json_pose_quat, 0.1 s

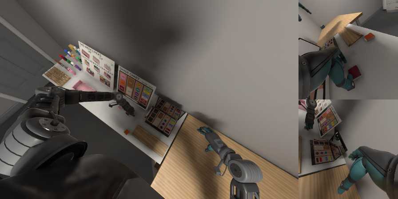R 379 -233 264, 0 1 -100, 70 71 1, 96, tips 15 -12 123, 21 106 124, 4 106 125, -13 107 122. L 282 296 14, 0 -1 -100, 7 100 -1, 27, tips 16 -18 107, 16 -77 108, 6 -43 74, -10 -40 66. Base. Head 35 69. Camera 206 32 897, 30 21 -93, 57 -82 0
{"right": {"position": [0.379, -0.233, 0.264], "rotation": [0.001, -0.381, -0.925, -0.006], "gripper": 0.096, "thumb": [0.015, -0.012, 0.123], "index": [0.021, 0.106, 0.124], "middle": [0.004, 0.106, 0.125], "ring": [-0.013, 0.107, 0.122]}, "left": {"position": [0.282, 0.296, 0.014], "rotation": [0.001, -0.037, -0.999, 0.005], "gripper": 0.027, "thumb": [0.016, -0.018, 0.107], "index": [0.016, -0.077, 0.108], "middle": [0.006, -0.043, 0.074], "ring": [-0.010, -0.040, 0.066]}, "base": [0.000, 0.000, 0.000], "head": [0.610, 1.201]}

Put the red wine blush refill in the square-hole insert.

{"right": {"rotation": [0.000, -0.381, -0.925, -0.005]}, "left": {"position": [0.274, 0.311, 0.008], "rotation": [0.001, -0.041, -0.999, 0.005], "gripper": 0.028, "middle": [0.006, -0.043, 0.075], "ring": [-0.010, -0.040, 0.065]}}
